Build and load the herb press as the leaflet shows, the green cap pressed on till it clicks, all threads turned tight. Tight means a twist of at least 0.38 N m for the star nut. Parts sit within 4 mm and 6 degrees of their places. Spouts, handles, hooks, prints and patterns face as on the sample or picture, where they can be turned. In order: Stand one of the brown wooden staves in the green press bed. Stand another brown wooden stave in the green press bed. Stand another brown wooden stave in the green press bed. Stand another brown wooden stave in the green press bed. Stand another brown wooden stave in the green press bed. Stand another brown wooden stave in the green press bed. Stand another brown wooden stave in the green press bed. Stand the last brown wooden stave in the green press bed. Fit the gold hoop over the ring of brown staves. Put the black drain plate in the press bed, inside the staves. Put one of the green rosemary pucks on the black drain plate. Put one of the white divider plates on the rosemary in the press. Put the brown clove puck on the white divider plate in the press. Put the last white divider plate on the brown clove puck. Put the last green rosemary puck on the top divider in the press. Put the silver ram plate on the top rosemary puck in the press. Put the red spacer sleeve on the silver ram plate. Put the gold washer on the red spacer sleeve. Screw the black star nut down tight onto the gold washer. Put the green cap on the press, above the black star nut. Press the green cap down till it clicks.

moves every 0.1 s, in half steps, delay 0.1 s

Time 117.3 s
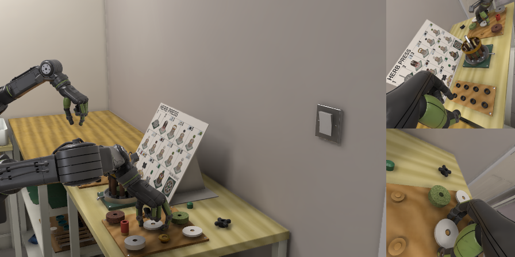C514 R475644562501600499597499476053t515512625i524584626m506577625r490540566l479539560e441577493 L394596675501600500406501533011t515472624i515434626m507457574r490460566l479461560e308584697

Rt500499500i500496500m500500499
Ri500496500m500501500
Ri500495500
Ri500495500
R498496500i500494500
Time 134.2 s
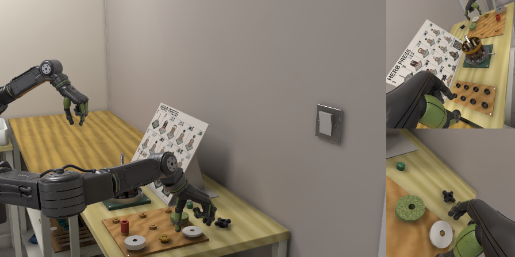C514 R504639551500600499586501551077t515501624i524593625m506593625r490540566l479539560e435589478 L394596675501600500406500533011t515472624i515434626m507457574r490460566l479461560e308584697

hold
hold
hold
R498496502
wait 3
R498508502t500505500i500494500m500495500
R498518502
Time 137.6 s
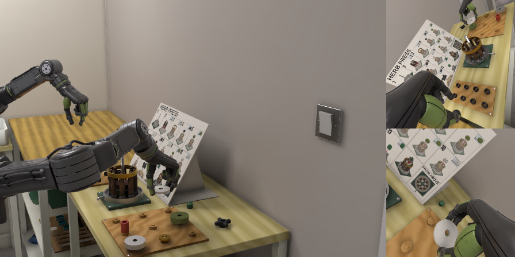C514 R479623582501600499575500566047t515513624i524575625m506574625r490541557l479540552e440579490 L394596675501600500406501533011t515472624i515434626m507457574r490460566l479461560e308584697

R436458574502486500500t501514498r500502499l500501499e507460551
R436458574502488500500
R436458572500488500500
R438456573500488500500
R438458573500488500500
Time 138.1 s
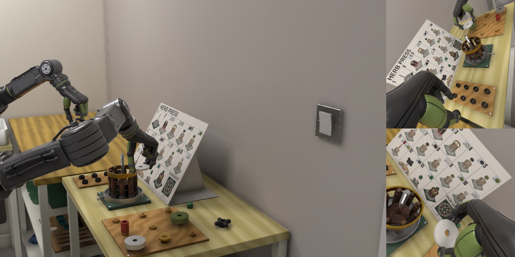C514 R461612602501600499566500575047t515513624i524575625m506574625r490542556l478542551e442569504 L394596675501600500406501533011t515472624i515434626m507457574r490460566l479461560e308584697

R438460573500488500500e495462568
R441468569502486500500e492466563
R448478560502486500500
R465496538500490500500
R482510518500494500500
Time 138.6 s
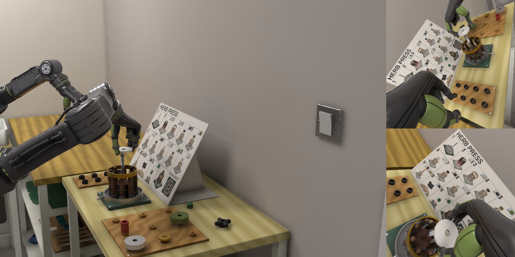C514 R446605620502600499557500582047t515513624i524575625m506574625r490543556l478542551e441560522 L394596675501600500406501533011t515472624i515434626m507457574r490460566l479461560e308584697

R494510503
hold
hold
hold
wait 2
R501500496
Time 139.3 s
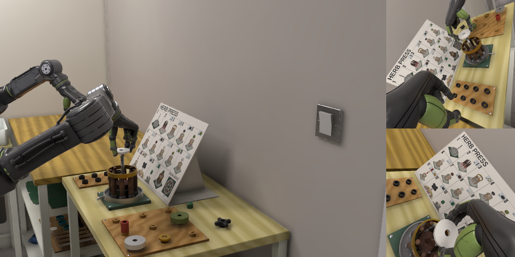C514 R444607621502600499556500583047t515513624i524575625m506574625r490543556l478542551e441560524 L394596675501600500406501533011t515472624i515434626m507457574r490460566l479461560e308584697

hold
R501500496
Rt502514499i499493499
hold
hold
R501502496502500502500
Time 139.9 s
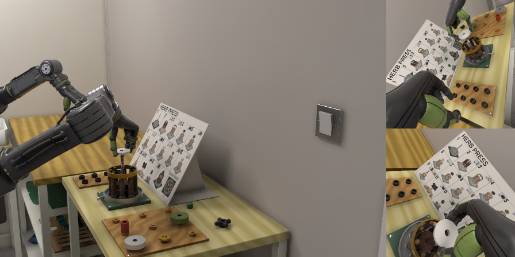C514 R445607621502600499556500583047t516513624i524575625m506574625r490543556l478542551e441561524 L394596675501600500406501533011t515472624i515434626m507457574r490460566l479461560e308584697

R501506496
R501510496
R500512498502500500500
R500520498
R500528498
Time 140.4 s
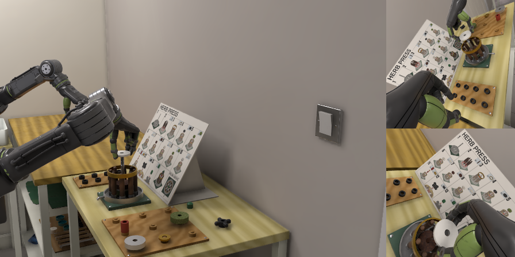C514 R445609621500600500556500583047t516513624i524575625m506574625r490543556l478542551e442562523 L394596675501600500406501533011t515472624i515434626m507457574r490460566l479461560e308584697

R498534498
R499538496
R499534496
R498524498t500514498
R498512498
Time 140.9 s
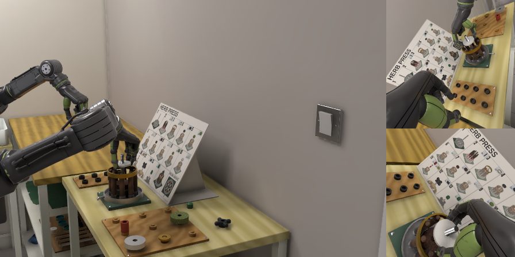C514 R445619621500600500556500583047t516513624i524575625m506574625r490543556l478542551e444566524 L394596675501600500406501533011t515472624i515434626m507457574r490460566l479461560e308584697

hold
hold
hold
Rt500507500i499496500m500497500
Rt501500500i500499500m500499500
R500498498t500498500i500502500m500502500
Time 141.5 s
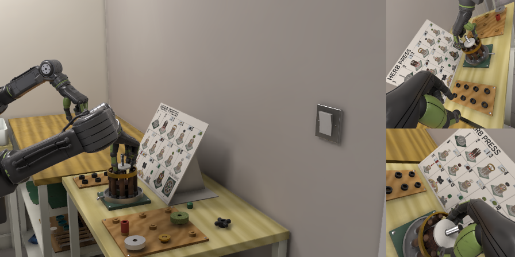C514 R445620621500600500556500583047t516513624i524576625m506574626r490543556l478542551e444567524 L394596675501600500406501533011t515472624i515434626m507457574r490460566l479461560e308584697

R500496498t500496500i500504500m500504500
R500486498t499491500i500512500m500514500r500499502l500499501
R503478494t499488500i500515500m500518500r500497503l501498505
R517480478500504500500t499493500m500513500r500498506l500499504
R538490457500506500500m500506499r500499504l501498504
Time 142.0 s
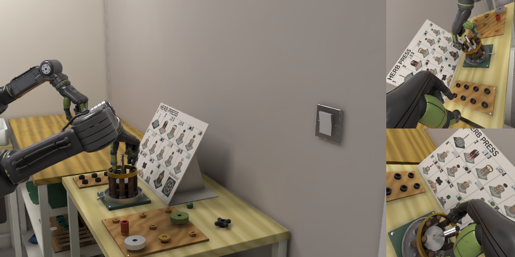C514 R445618621500600500556500583069t515503625i524587626m506587626r490541558l478540552e444566523 L394596675501600500406501533011t515472624i515434626m507457574r490460566l479461560e308584697

R554506439500508500500i500501500m500501499r500500503l500499504e499512443
R566518428500510500500r500500502l501499504
R568520426500510500500r500500502
R568522424500510500500r500500502
R568522424498510500500r500500502
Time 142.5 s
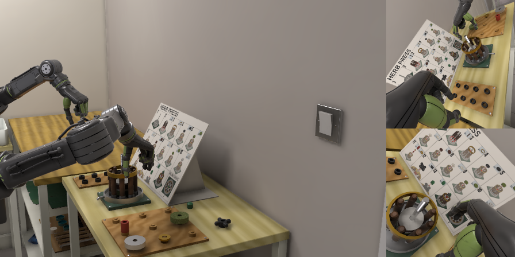C514 R460620606500600500562500578077t515501624i524592625m506593625r490540563l479539559e444570509 L394596675501600500406501533011t515472624i515434626m507457574r490460566l479461560e308584697

R570522426498510500500r500500502
R568520428500510500500e490522452
R568522426500510500500
R568520426500510498500
R568524428498510500500
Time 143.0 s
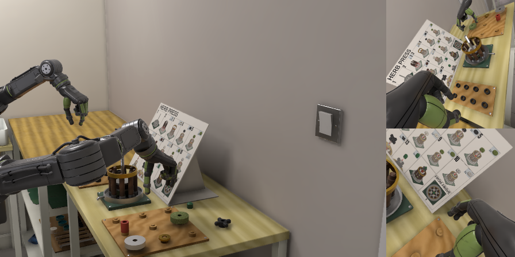C514 R479626587500600500569500572077t515501625i524592625m506593625r490540566l479539559e442578494 L394596675501600500406501533011t515472624i515434626m507457574r490460566l479461560e308584697

R559528435498510500500
R547534448500510500500
R528532467500508498500
R512524485
R503512496
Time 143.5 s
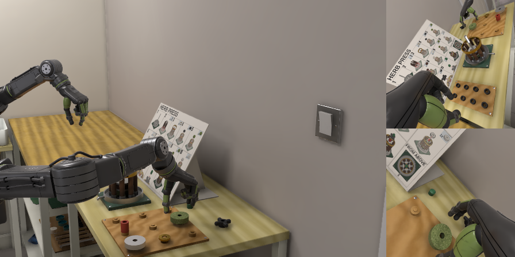C514 R494635572499600500575501566077t515501625i524592625m506593625r490540566l479539559e440585487 L394596675501600500406501533011t515472624i515434626m507457574r490460566l479461560e308584697

hold
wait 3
R498496500
R498496502
hold
hold
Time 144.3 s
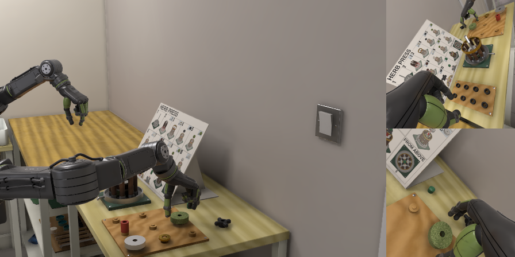C514 R494636571500600499575500566077t515501625i524592625m506593625r490540566l479539559e440585487 L394596675501600500406501533011t515472624i515434626m507457574r490460566l479461560e308584697

hold
R498510500t500504500i500495500m500495500
R498522500e501496504
R498526498t500504500i500495500m500495500e502502502
R498520500t500504500i500495500m500495500
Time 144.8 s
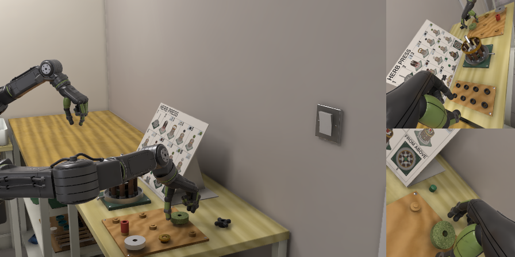C514 R494639572500600499575500566069t515504625i524588625m506588625r490540566l479539559e440585488 L394596675501600500406501533011t515472624i515434626m507457574r490460566l479461560e308584697

R496514499500502500500t500504500i500495500m500495500
R498506498t500504500i500495500m500495500
R498502498t500504500i500495500m500495500
Rt500504500i500495500m500495500
Rt500504500i500495500m500495500
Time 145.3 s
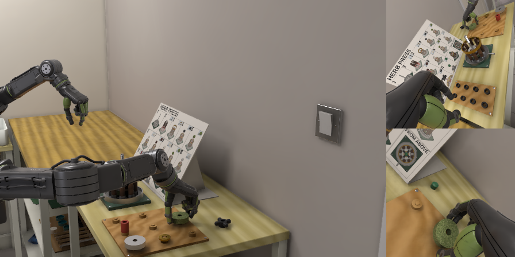C514 R494642572500600499576500565056t515509625i524580625m506581625r490540566l479539559e441586488 L394596675501600500406501533011t515472624i515434626m507457574r490460566l479461560e308584697

Rt500504500i500495500m500495500
Rt500504500i500495500m500495500
Rt500499500i500495500m500495500
Rt500502500i500499500m500499500
Rt501507499i499497499m500498499r500501499l500501499
R496496499t501513499i499495499m500497499r500500497l500500497
R498486500m500496499
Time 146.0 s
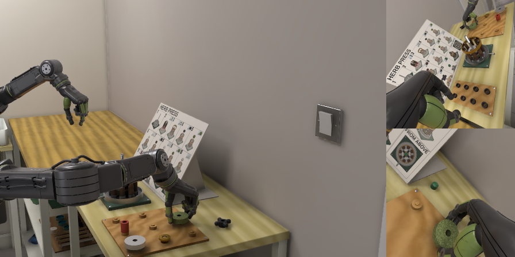C514 R494642572500600499576500565048t515513624i524575626m506575625r490540565l479539559e441586488 L394596675501600500406501533011t515472624i515434626m507457574r490460566l479461560e308584697

R498472500t501512499i499492499m500494499r500500497l501500497
R498450502500496500500r500500497
R493432507500494500500r500500497l501501498
R475428525500492500500r500500497l500500498
R454432544500492500500
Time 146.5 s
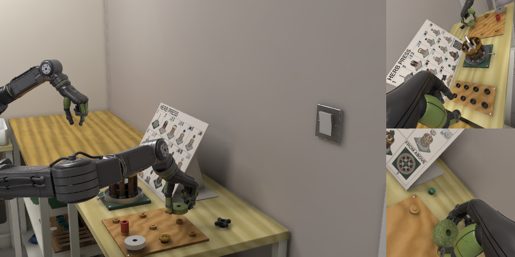C514 R494633572500600499574501567046t515514624i524575625m506575625r490540561l479539555e440584488 L394596675501600500406501533011t515472624i515434626m507457574r490460566l479461560e308584697

R440444561500490500500r500501497l500500498e504464529
R433452566500490500500
R431458568500492500500
R433460568500492500500t500512499r499501499l500501499
R433462566500492500500
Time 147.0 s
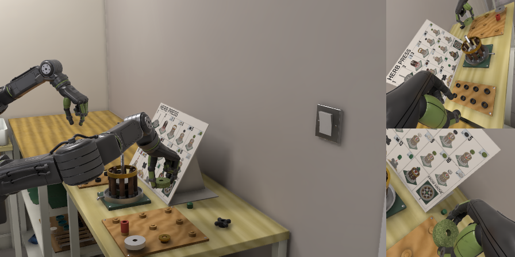C514 R478619587500600499569500573046t515514624i524575625m506575625r491541557l479540552e441575495 L394596675501600500406501533011t515472624i515434626m507457574r490460566l479461560e308584697

R433460566500492500500e501460551
R433458566500492500500t501513498i500493499r500501499l500501499
R433460566500492500500
R433460566500490500500
R433462566502490502500
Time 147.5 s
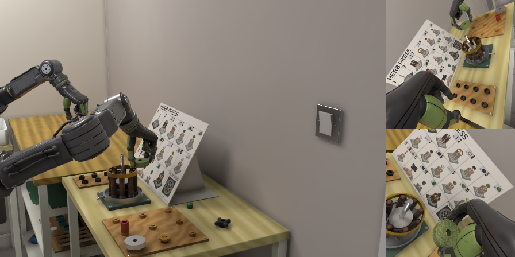C514 R460609605501600498563501578046t514514624i524575625m506575625r490542556l478541551e442566509 L394596675501600500406501533011t515472624i515434626m507457574r490460566l479461560e308584697

R438470560502492502500e490468559
R447482552500492500500
R463496534
R482510516502496500500
R494510503
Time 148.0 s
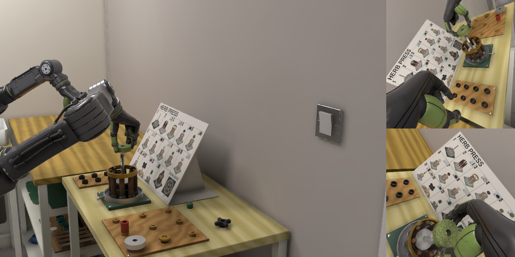C514 R445603620501600498557501582046t514514624i524575625m506575625r490542556l478541551e440559523 L394596675501600500406501533011t515472624i515434626m507457574r490460566l479461560e308584697

hold
hold
hold
hold
hold
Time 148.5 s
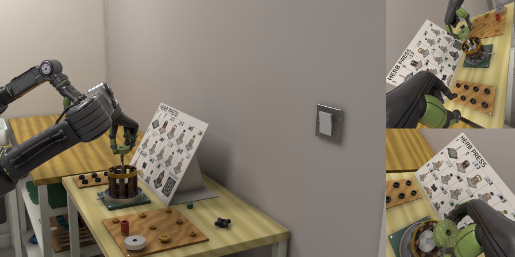C514 R444605621501600499556501583046t514514624i524575625m506575625r490542556l478541551e440559524 L394596675501600500406501533011t515472624i515434626m507457574r490460566l479461560e308584697

R501500496
R503500494
hold
hold
hold
R498502498500500498500
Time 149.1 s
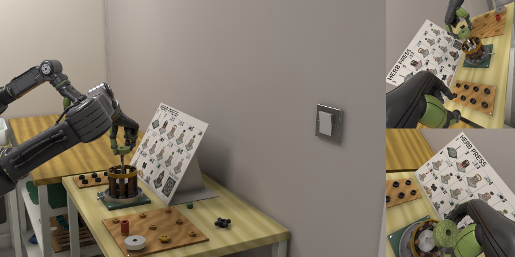C514 R445605621500600499556501583046t514514624i524575625m506575625r490542556l478541551e440560524 L394596675501600500406501533011t515472624i515434626m507457574r490460566l479461560e308584697

R500508500
R500512500
R498516498
R499524496t502512499r500501500
R499534496
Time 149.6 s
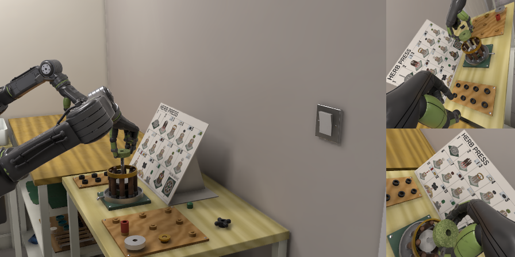C514 R445609621501600499556500583046t515514624i524575625m506575625r490542556l478541551e441561524 L394596675501600500406501533011t515472624i515434626m507457574r490460566l479461560e308584697

R501540496
R498542498
R498536498
R498526498
R501512496
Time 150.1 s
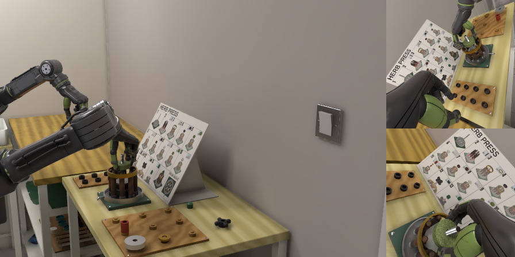C514 R445619621501600499556500583046t515514624i524575625m506575625r490543556l478541551e443565524 L394596675501600500406501533011t515472624i515434626m507457574r490460566l479461560e308584697

hold
R498498498
R498498498
Rt501510499i499495499m500496499
Rt500503500i500498500m500499500
Rt500499500i500501500m500501500
Rt500497500i500503500m500503500
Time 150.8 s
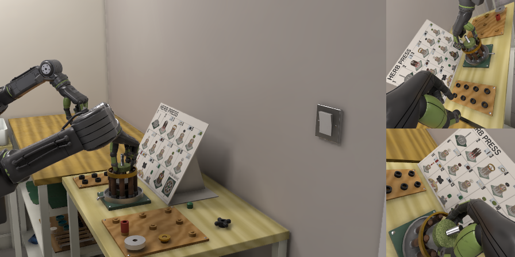C514 R445620621501600499556500583047t515513624i524575626m506575625r490543556l478541551e443565524 L394596675501600500406501533011t515472624i515434626m507457574r490460566l479461560e308584697

R500496498t500495500i500505500m500505500
R500486498t500484500i500518500m500518500r500498503l500500503
R499474494t500489500i500516500m500515500r500498506l500499503e492484497
R503464480500504500500t500494500i499510500r500500505l501498506
R507462461500510500500r500500503l500499504
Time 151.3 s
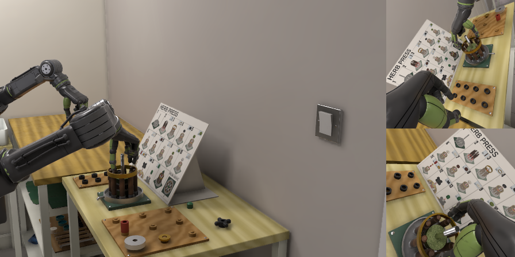C514 R445617621501600499556500583077t515500625i524593626m506592626r490541560l478541553e443564524 L394596675501600500406501533011t515472624i515434626m507457574r490460566l479461560e308584697

R513484433500512500500r500500502l500500503
R520508410500514500500r500500502l500500502
R521522400500514500500r500500502
R521524400500512500500r500500502
R521526402500512500500l501500501e482530409
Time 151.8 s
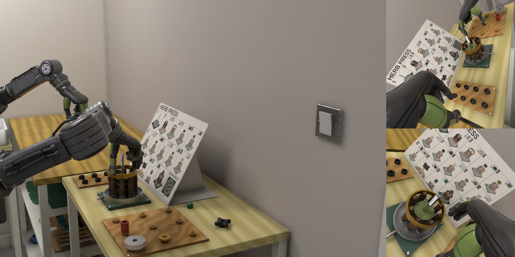C514 R450617600502600499566499575078t515500625i524593626m506593625r490541564l478540558e441566507 L394596675501600500406501533011t515472624i515434626m507457574r490460566l479461560e308584697

R521526402498512500500r500499501
R519524404498512500500r500499501
R519526402500512502500r500499501l500499501
R521524402500512502500
R521526402498512500500
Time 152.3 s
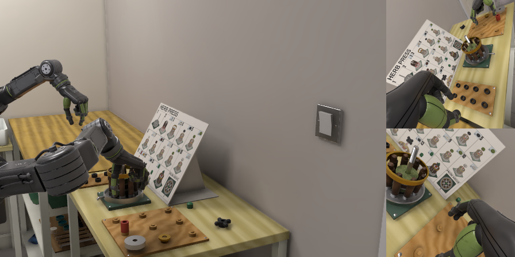C514 R456624574501600499574500567078t515500625i524593626m506593625r490540566l479539559e435577482 L394596675501600500406501533011t515472624i515434626m507457574r490460566l479461560e308584697

R521526404498512500500
R521526404500514500500
R521524404500514500500
R519524404498512500500
R518524412498512500500
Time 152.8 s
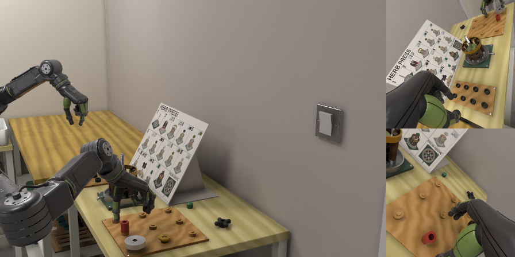C514 R462631548501600499582500558078t515500625i524593626m506593625r490540566l479539560e421595463 L394596675501600500406501533011t515472624i515434626m507457574r490460566l479461560e308584697

R516524423498510500500
R511520449498508500500e464536481
R506514471e479526491
R504506488500502500500
hold
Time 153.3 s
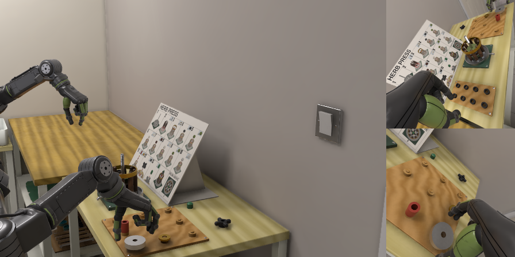C514 R466637532501600499585500552078t515500625i524593626m506593625r490540566l479539560e409607455 L394596674501600500406501533011t515472624i515434626m507457574r490460566l479461560e308584697

hold
hold
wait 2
R499498504
hold
hold
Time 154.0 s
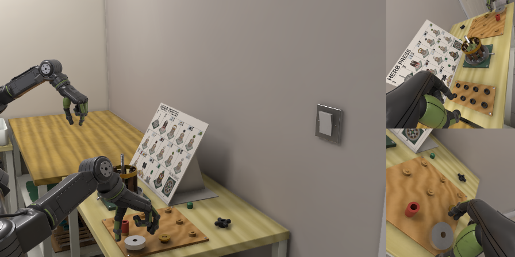C514 R466637533500600499586500552078t515500625i524593626m506593625r490540566l479539560e408607455 L394596675501600500406501533011t515472624i515434626m507457574r490460566l479461560e308584697

hold
R500510500t500503500i500498500m500495500
R500522498
R501528496t500503500i500498500m500495500
R500524498500502498500t500503500i500498500m500495500
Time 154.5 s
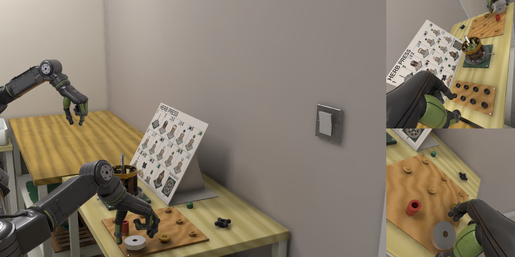C514 R466640533500600499586500552072t515503625i523591626m506588625r490540566l479539560e408607455 L394596675501600500406501533011t515472624i515434626m507457574r490460566l479461560e308584697

R500514500t500503500i500498500m500495500
R500506502500500500500t500503500i500498500m500495500
Rt500503500i500498500m500495500
R498500500t500503500i500498500m500495500
Rt500503500i500498500m500495500
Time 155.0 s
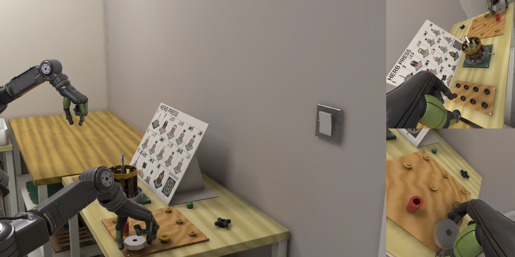C514 R466643533501600499586500551063t515507625i523589626m506581625r490540566l479539560e407608455 L394596675501600500406501533011t515472624i515434626m507457574r490460566l479461560e308584697

R500498500t500503500i500498500m500495500
Rt500503500i500497500m500495500
Rt500503500m500495500
Rt500504500i500497500m500495500
Rt500499500i500497500m500500499
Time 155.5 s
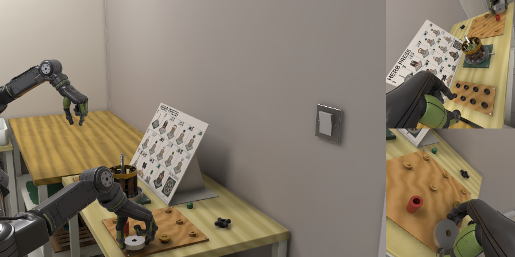C514 R466643533501600499586500551054t515510625i523585626m506574626r490540566l479539560e407608455 L394596675501600500406501533011t515472624i515434626m507457574r490460566l479461560e308584697

hold
Ri500497500
Ri500496499
Rm500500501
Ri500495500
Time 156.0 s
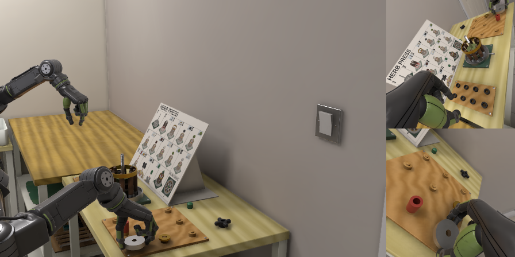C514 R466643533501600499586500551053t515509625i523580625m506575625r490540566l479539560e407608455 L394596675501600500406501533011t515472624i515434626m507457574r490460566l479461560e308584697

Ri500495500
hold
Ri500498500
Rt500505500i500498500m500496499l500501499
Rt500511499i500495499m500494498r500500497l501501498
R498496500t501515499i500493499m500492498l501500497
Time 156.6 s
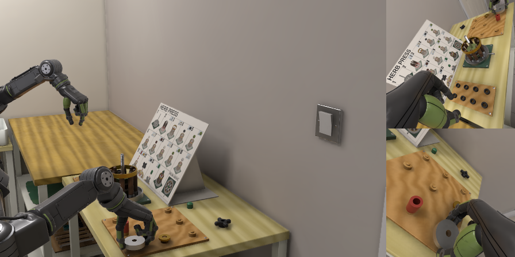C514 R466643533501600499586500551049t515510625i523575625m506574626r490540566l479539559e407608455 L394596675501600500406501533011t515472624i515434626m507457574r490460566l479461560e308584697

R498486500r500500497l501500497
R497474504t501515498i499491499m500491498r500500497
R492464527500496500500r500500497l500500498
R489458553500492500500r500500497l500500498
R484456575500488500500r500500497l500500498
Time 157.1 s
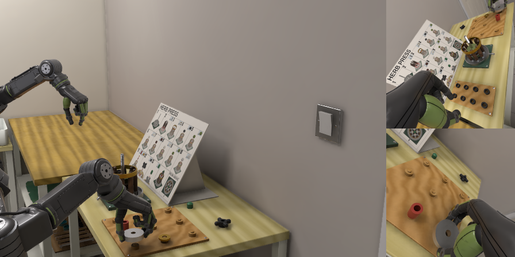C514 R465638536501600499585500553047t515511624i524574625m506572625r490540561l479539555e409606456 L394596674501600500406501533011t515472624i515434626m507457574r490460566l479461560e308584697

R480456588500486500500
R477456596500486500500r500501498l500501498
R477458596500488500500
R478458594502488500500
R478458594502488500500r499501499l500501499e547430573
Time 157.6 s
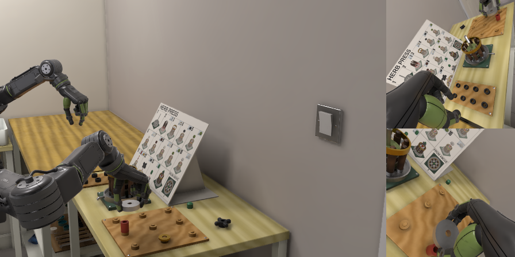C514 R460627560501600498578500562047t515511624i524574625m506572625r491541558l479540552e426589468 L394596675501600500406500533011t515472624i515434626m507457574r490460566l479461560e308584697

R478458594500488500500e542430580
R478456594500488500500e536436581
R476456594502486500500r500501499l500501499e529444585
R478458594502486500500e523448584
R478458592502488500500e517452585
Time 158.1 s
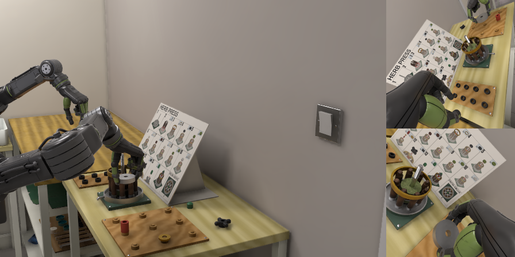C514 R453616586501600498570500572047t515511624i524574625m506572625r490542556l478542551e436571489 L394596675501600500406501533011t515472624i515434626m507457574r490460566l479461560e308584697

R478458592502488500500
R478458592500488500500
R478458592500488498500
R479466586502488498500
R480478574502488500500e497482570
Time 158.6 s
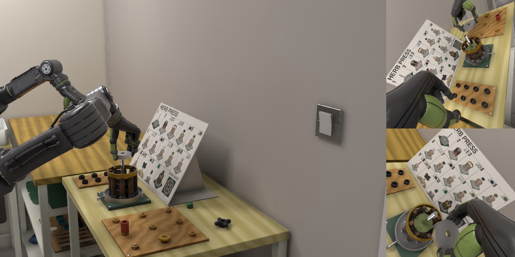C514 R447605612501600498561501579047t515511624i524574625m506572625r490542556l478542551e440560513 L394596675501600500406501533011t515472624i515434626m507457574r490460566l479461560e308584697

R488498549502490500500
R495510522500494498500
R499510504
R500502498502498500500
R498498498
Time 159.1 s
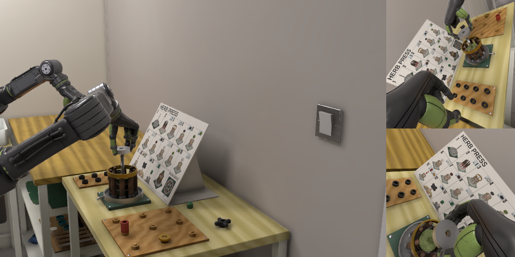C514 R445606621501600498556501583047t515511624i524574625m506572625r490542556l478542551e440558524 L394596675501600500406501533011t515472624i515434626m507457574r490460566l479461560e308584697

hold
hold
hold
R501498494
hold
R499498494
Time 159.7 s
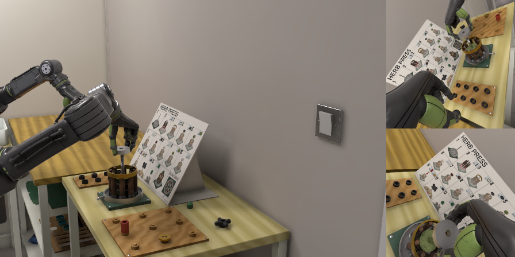C514 R445606621501600499556500583047t515511624i524574625m506572625r490542556l478542551e440559524 L394596675501600500406501533011t515472624i515434626m507457574r490460566l479461560e308584697

hold
hold
hold
R502500498
R504504501502500502500
R502510500
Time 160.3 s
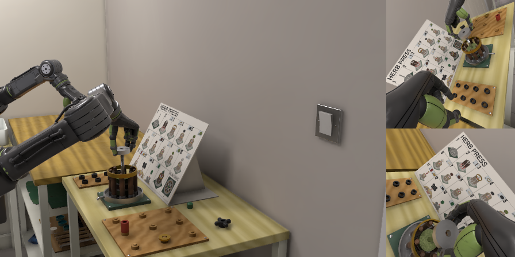C514 R445606621501600499556500583047t515511624i524574625m506572625r490542556l478542551e440559523 L394596675501600500406501533011t515472624i515434626m507457574r490460566l479461560e308584697

R500514498502500500500
R498522498
R498530498
R500538498
R501542496
